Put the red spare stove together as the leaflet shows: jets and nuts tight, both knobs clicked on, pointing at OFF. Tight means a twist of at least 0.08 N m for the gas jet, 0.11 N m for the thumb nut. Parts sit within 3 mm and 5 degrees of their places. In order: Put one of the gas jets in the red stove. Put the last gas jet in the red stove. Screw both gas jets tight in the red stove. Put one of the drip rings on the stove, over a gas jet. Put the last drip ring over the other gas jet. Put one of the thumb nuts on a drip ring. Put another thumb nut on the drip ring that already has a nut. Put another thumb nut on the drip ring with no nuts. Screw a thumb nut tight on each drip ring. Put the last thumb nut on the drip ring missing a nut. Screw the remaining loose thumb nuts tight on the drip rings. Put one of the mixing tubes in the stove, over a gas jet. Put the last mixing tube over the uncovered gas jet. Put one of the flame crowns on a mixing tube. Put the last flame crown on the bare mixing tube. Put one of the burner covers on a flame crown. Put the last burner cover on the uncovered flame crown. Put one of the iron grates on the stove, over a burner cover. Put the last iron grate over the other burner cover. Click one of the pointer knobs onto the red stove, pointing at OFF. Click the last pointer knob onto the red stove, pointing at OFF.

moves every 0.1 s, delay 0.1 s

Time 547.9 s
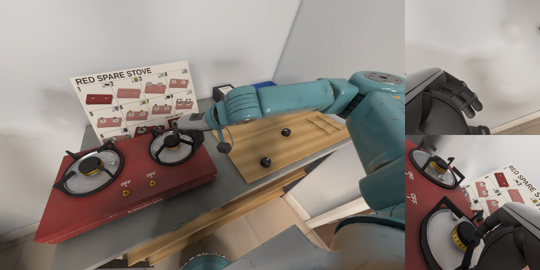C546 R486585324481598510410478538030t516515625i515576626m506545563e590542319 L336569282500600500565500424022t515472624i523435625m507435625e370538195 E477546

R500499500501498500500
hold
R500500499500499500500
hold
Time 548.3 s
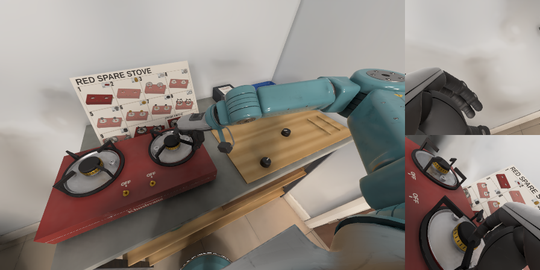C546 R486586324481598510409479536030t516515625i516575626m506545563e590540319 L336570282500600500565500424022t515472624i523435625m507435625e370538195 E477546

hold
R500499500t500515498
hold
R500500500t500511498i501490498
Rt500504500i500497500
Rt500499500i500501500
R500500500t500499500i500501500
Rt500498500i500502500
Rt500498500i500502500
R500499500t500495500i500506500m500500502
R500495500t500496500m500499506
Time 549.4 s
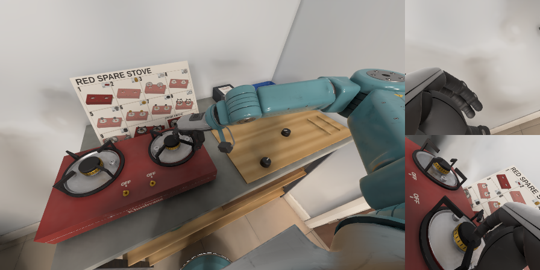C546 R486586324481598510409479535035t516512625i515579626m506545563e590540319 L336569282500600500565500424022t515472624i523435625m507435625e370538195 E477546

R500488500t500499500
R500480500m500500506
R500476500m500500506
R500483500
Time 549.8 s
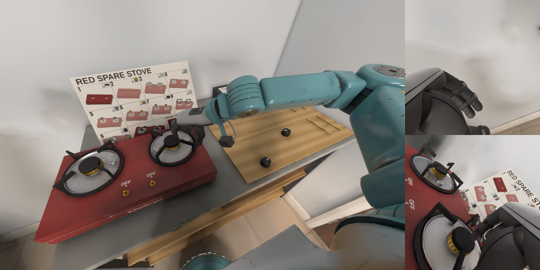C546 R486580324481598510409479535039t516510625i515583626m506544570e590538319 L336569282500600500565500424022t515472624i523435625m507435625e370538195 E477546

hold
Rm500500501
Rm500500501
hold
Rt499499500i500501500m500500501
Rt499495501i502507501m499501512
Rt499487501i505513501m498514535
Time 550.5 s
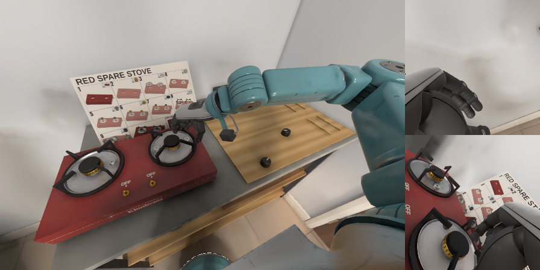C546 R486577324481598510409479535039t516510625i515584626m506544574e590536319 L336569282500600500565500424022t515472624i523435625m507435625e370538195 E477546

Rt500482499i506519499m499537546
Rt500484497i506513498m501557536
Ri504509498m502542517
Rm502527502
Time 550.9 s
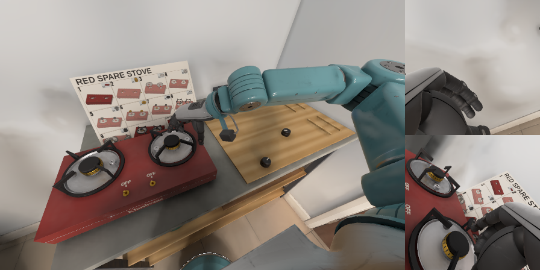C546 R486577324481598510409479535082t515493624i522602625m505577623e590536319 L336569282500600500565500424022t515472624i523435625m507435625e370538195 E477546

Rm501512499
hold
hold
R504496500t500511502i500495501m500494500
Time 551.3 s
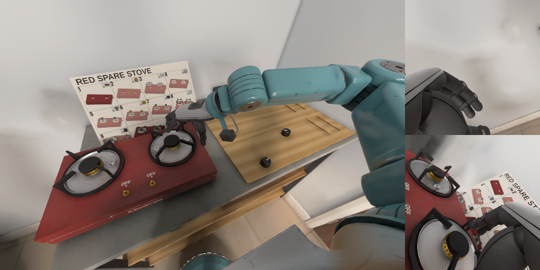C546 R486577324481598510409479535096t515488623i524605625m507605625e590536319 L336569282500600500565500424022t515472624i523435625m507435625e370538195 E477546

R508493500500500499500t500516502i500489501m500488500
R516493499499500498500t500516501i500489500m500488500
R525495499t500512500i500493499m500488500
R535498499499500498500t500511500i500493499m500488500
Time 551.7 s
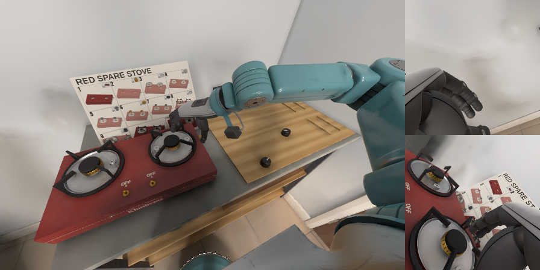C546 R490575324482598509409480535077t515502625i523594626m507595625e594535317 L336570282500600500565500424022t515472624i523435625m507435625e370538195 E477546

R542502499498500497500t500513500i500489500m500488500
R546506499498500496500t500507500i500488500m500488500
R549509499498500495500i500488500m500495500
R550511499498500495500t500502500i500495500m500495500
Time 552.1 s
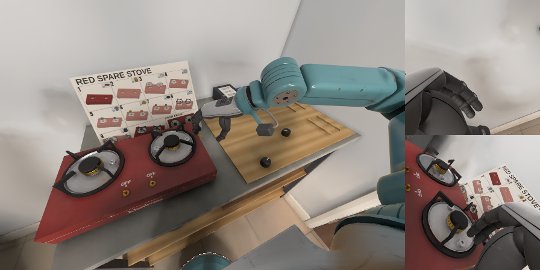C546 R506575323486599508408484536051t515516625i523582626m507581625e608537306 L336569282500600500565500424022t515472624i523435625m507435625e370538195 E477546

R550513498497500496500i500496500m500497500
R550515498497500496500t501500500i500499500m500499500
R549517499498500496500t501505499i500496499m500497499
R548519499498500496500t500501500i500499500m500499500e520508458
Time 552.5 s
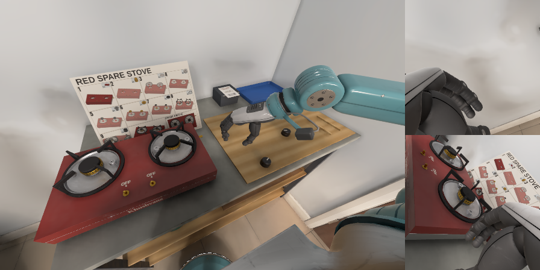C546 R528581323491600504407490536044t515517624i523576626m507576625e622541288 L336569282500600500565500424022t515472624i523435625m507435625e370538195 E477546

R547520499498500495500t500506500i500497500m500497500e516508460
R546523499498500495500t500499500i500501500m500500501e511508464
R543525499498500496500t500499500
R534524499m500501500
